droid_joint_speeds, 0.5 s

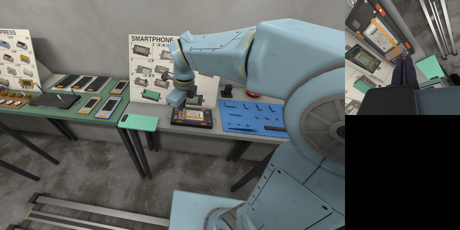R joints -30 4 3 103 -26 87 123, 387 209 99, 0 -2 -100, -91 42 0, 7. Torso joints 257. Base. Head 8 46. Camera 19 195 426, 69 10 -72, 14 -99 0

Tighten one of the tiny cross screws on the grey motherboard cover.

[0.00, -0.03, -0.01, -0.03, -0.01, 0.05, 0.21, 0.99, 0.001, 0.000, 0.000, 0.000, 0.00, 0.00]
